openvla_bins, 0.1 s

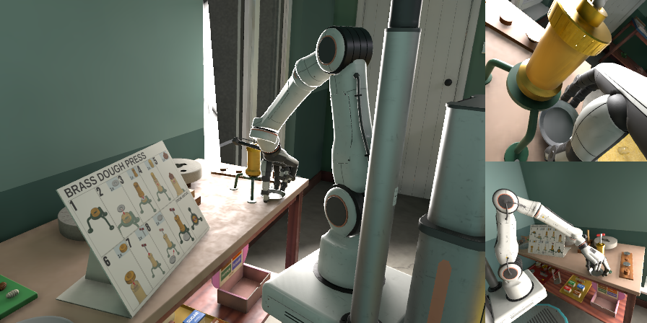R 113 111 1415, -2 95 30, 49 -25 83, 88, tips 22 9 177, 34 119 178, 9 118 178, -15 61 79, -31 60 72. Base. Camera 548, 2 -95 -30

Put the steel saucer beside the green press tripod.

128 128 128 128 130 129 168 128 128 128 128 129 128 128 129 128 128 128 128 128 128 128 128 128 128
